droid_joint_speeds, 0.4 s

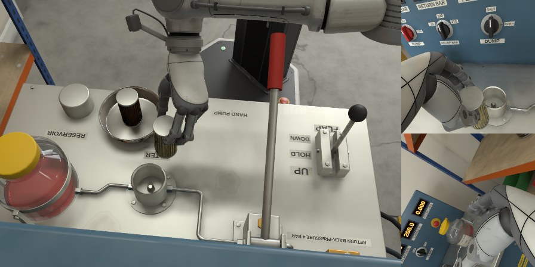R joints 38 56 -13 110 -99 43 -86, 619 -129 1078, 13 99 -6, 96 -14 -25, 104, tips 9 -10 133, 25 112 135, 7 113 135, -11 113 131. L joints 102 80 -90 113 -114 93 -44, 606 357 978, 39 -6 -92, -24 -97 -3, 35, tips 14 -24 134, 26 -76 135, 7 -75 135, -11 -46 61. Torso joints 576. Camera 805 689 1612, -33 -38 -86, -77 64 1

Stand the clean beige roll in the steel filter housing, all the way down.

[0.00, 0.00, 0.00, 0.00, 0.00, 0.00, 0.00, 0.00, 0.000, 0.000, 0.000, 0.000, 0.000, 0.000, 0.000, 0.000, 0.000, 0.000, 0.000, 0.000, -0.12, 0.03, 0.05, -0.44, -0.04, -0.54, -0.73, 0.80, 0.000, 0.001, 0.000, 0.000, 0.000, 0.000, 0.000, 0.000, 0.000, 0.000, 0.000, 0.000, 0.000]
